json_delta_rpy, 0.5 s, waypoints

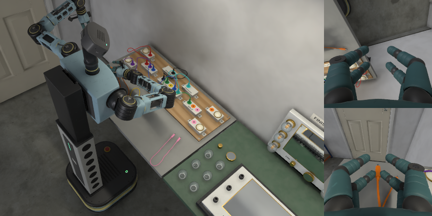R 326 252 116, -12 96 -25, 99 12 0, 28, tips 19 -22 131, 19 22 131, -19 11 129, -19 -11 129. L 336 528 228, 13 -5 -99, 33 95 0, 33, tips 19 25 131, 19 -25 131, -19 -25 131, -19 24 131. Base. Camera -440 -940 1500, 45 42 -79, 74 -66 7

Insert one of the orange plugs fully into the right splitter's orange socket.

{"right": {"position": {"x": -12.1, "y": -82.8, "z": 203.5}, "rotation": {"roll": -3.1, "pitch": -0.3, "yaw": -27.8}, "index": {"index_x": 0.0, "index_y": 0.1, "index_z": -0.1}, "middle": {"middle_x": 0.0, "middle_y": -16.1, "middle_z": -7.7}, "ring": {"ring_x": 0.0, "ring_y": 16.3, "ring_z": -7.9}}, "left": {"position": {"x": 0.0, "y": 0.2, "z": 0.0}, "rotation": {"roll": 0.1, "pitch": 0.0, "yaw": 0.0}, "index": {"index_x": 0.0, "index_y": -0.1, "index_z": -0.1}, "ring": {"ring_x": 0.0, "ring_y": -0.1, "ring_z": 0.1}}}
